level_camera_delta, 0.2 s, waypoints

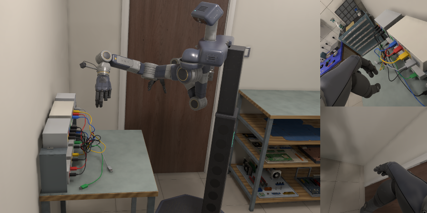R 33 700 2129, 0 100 0, -95 0 30, 96, tips 15 -12 123, 21 106 124, 4 106 125, -13 107 122, -28 104 102. L -260 589 1516, -3 100 -1, -18 0 98, 23, tips 15 -28 124, 24 -66 126, 6 -66 125, -10 -40 66, -21 -39 60. Base. Camera 834, 3 36 93, 100 -8 0

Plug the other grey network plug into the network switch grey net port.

R500500500500500500500 L525505489500510500499t500500499i500501500m500500500r500500500l500500500
